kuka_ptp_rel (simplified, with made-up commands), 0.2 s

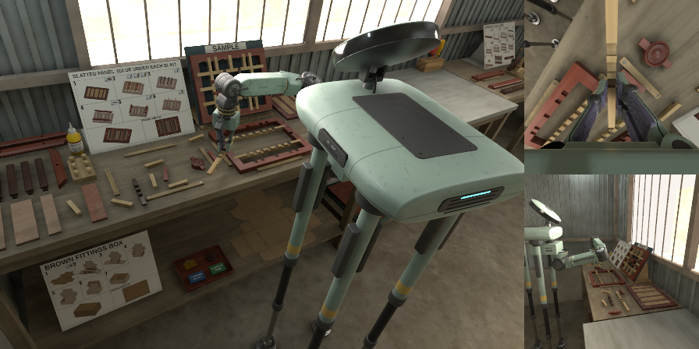R joints 17 103 -71 121 -69 99 -36, 492 279 90, 0 0 -100, 60 80 0, 13. Torso joints 578. Base. Camera -547 612 861, 70 -34 -63, -35 -93 11

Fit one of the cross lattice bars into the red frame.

PTP_REL {A1 3.78, A2 0.84, A3 -0.63, A4 -0.89, A5 0.49, A6 -0.69, A7 -13.08}
GRIP(0.0)
